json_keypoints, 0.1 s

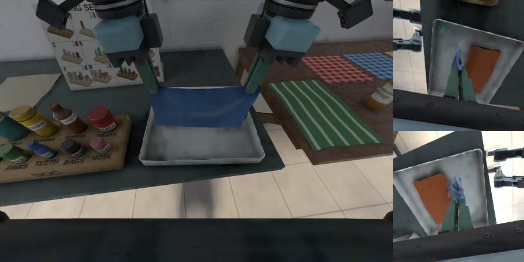R 468 -118 210, 0 10 -100, -100 -2 0, 5. L 465 93 211, 1 -10 -100, 100 3 1, 5. Base. Head 0 54. Camera 221 0 386, 58 0 -81, 0 -100 0
{"right": {"points": [468.0, -129.2, 329.8, 480.0, -117.5, 210.3, 455.0, -117.9, 210.3]}, "left": {"points": [464.3, 104.6, 330.8, 477.6, 93.4, 211.4, 453.1, 92.7, 211.3]}, "base": [0.0, 0.0, 0.000], "head": [0.000, 0.951]}

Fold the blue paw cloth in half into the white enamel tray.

{"right": {"points": [437.0, -129.8, 325.7, 448.0, -118.1, 206.2, 424.0, -118.5, 206.4]}, "left": {"points": [432.1, 102.6, 327.2, 444.8, 91.6, 207.7, 420.7, 90.8, 207.7]}, "base": [0.0, -0.1, 0.000]}
